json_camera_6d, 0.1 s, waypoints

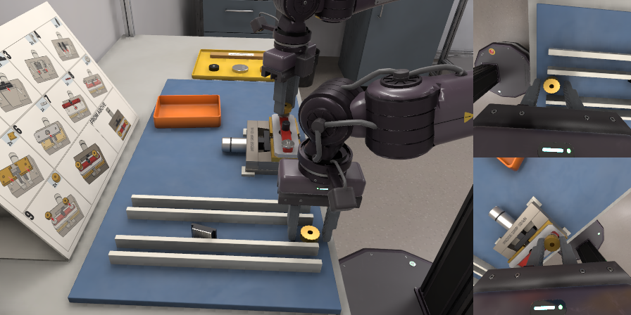R 99 -108 761, -2 81 58, 67 -42 61, 27. L 112 113 566, -2 81 59, -100 -5 3, 42. Base. Camera 450, 2 -81 -59
{"right": {"position": [0.099, -0.108, 0.761], "rotation": [-0.738, -0.405, 0.539, 0.674, -0.421, 0.606], "gripper": 0.027}, "left": {"position": [0.112, 0.113, 0.566], "rotation": [-0.052, 0.584, -0.810, -0.998, -0.047, 0.030], "gripper": 0.042}, "base": [0.000, 0.000, 0.000]}

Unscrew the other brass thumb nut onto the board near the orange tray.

{"right": {"position": [0.099, -0.109, 0.761], "rotation": [-0.978, 0.102, -0.183, -0.208, -0.575, 0.791], "gripper": 0.000}, "left": {"position": [0.112, 0.113, 0.566], "rotation": [-0.040, 0.584, -0.811, -0.999, -0.038, 0.022], "gripper": 0.042}, "base": [0.000, 0.000, 0.000]}
